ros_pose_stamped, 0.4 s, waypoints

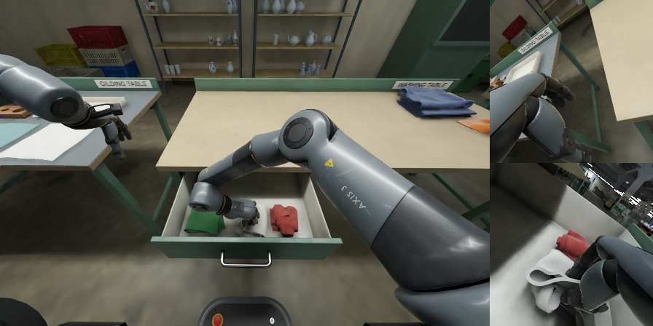R 429 -18 654, 8 -21 -97, -4 -98 21, 7, tips 14 28 125, 24 50 125, 6 52 126, -13 48 120. L 522 375 923, 0 0 -100, -93 -37 0, 80, tips 17 2 123, 28 -95 125, 6 -95 125, -17 -95 121. Base. Head 0 45. Camera 131 1 1238, 71 0 -71, 0 -100 0
right_pose: {position: {x: 0.4288, y: -0.0176, z: 0.6544}, orientation: {x: 0.993, y: -0.018, z: 0.044, w: 0.106}}
right_gripper: {position: 0.0069}
right_thumb: {thumb_x: 0.0138, thumb_y: 0.0277, thumb_z: 0.1246}
right_index: {index_x: 0.0237, index_y: 0.0503, index_z: 0.1249}
right_middle: {middle_x: 0.0056, middle_y: 0.0520, middle_z: 0.1258}
right_ring: {ring_x: -0.0127, ring_y: 0.0484, ring_z: 0.1202}
left_pose: {position: {x: 0.5223, y: 0.3752, z: 0.9233}, orientation: {x: -0.827, y: 0.562, z: 0.000, w: 0.003}}
left_gripper: {position: 0.0803}
left_thumb: {thumb_x: 0.0171, thumb_y: 0.0015, thumb_z: 0.1234}
left_index: {index_x: 0.0280, index_y: -0.0950, index_z: 0.1249}
left_middle: {middle_x: 0.0056, middle_y: -0.0955, middle_z: 0.1248}
left_ring: {ring_x: -0.0169, ring_y: -0.0952, ring_z: 0.1208}
base: {forward: 0.0000, left: 0.0000, turn_left: 0.000}
head: {pan: 0.002, tilt: 0.787}

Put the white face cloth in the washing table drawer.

right_pose: {position: {x: 0.4288, y: -0.0088, z: 0.6526}, orientation: {x: 0.996, y: -0.019, z: 0.043, w: 0.079}}
right_gripper: {position: 0.0399}
right_thumb: {thumb_x: 0.0167, thumb_y: 0.0075, thumb_z: 0.1247}
right_index: {index_x: 0.0267, index_y: 0.0821, index_z: 0.1268}
right_middle: {middle_x: 0.0056, middle_y: 0.0852, middle_z: 0.1268}
right_ring: {ring_x: -0.0158, ring_y: 0.0873, ring_z: 0.1224}
left_pose: {position: {x: 0.5224, y: 0.3753, z: 0.9235}, orientation: {x: -0.827, y: 0.562, z: 0.000, w: 0.003}}
left_gripper: {position: 0.0800}
left_thumb: {thumb_x: 0.0170, thumb_y: 0.0014, thumb_z: 0.1231}
left_index: {index_x: 0.0278, index_y: -0.0953, index_z: 0.1250}
left_ring: {ring_x: -0.0174, ring_y: -0.0958, ring_z: 0.1210}
base: {forward: 0.0001, left: 0.0000, turn_left: 0.000}
